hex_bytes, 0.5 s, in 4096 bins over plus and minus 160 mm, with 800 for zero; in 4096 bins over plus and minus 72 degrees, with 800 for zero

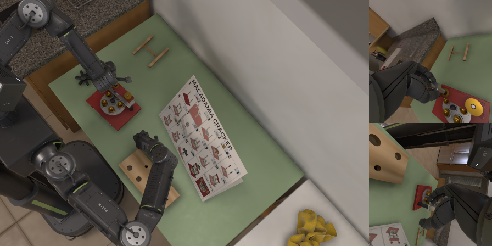R -79 1395 422, 15 71 69, -99 11 10, 44, tips 13 11 104, 20 67 106, 5 68 106, -8 34 55, -18 32 50. L -219 1331 642, 4 100 -2, 20 -3 -98, 20, tips 14 -21 105, 20 -54 105, 5 -54 105, -9 -36 47, -18 -35 42. Base. Camera 1550, 4 94 33, 100 -4 0

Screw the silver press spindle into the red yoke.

8008008008008008007328008008008008008008008008008008008008008008007FD80785D7E07F17FFED1800800800800800800800800800800800800800800800800800800
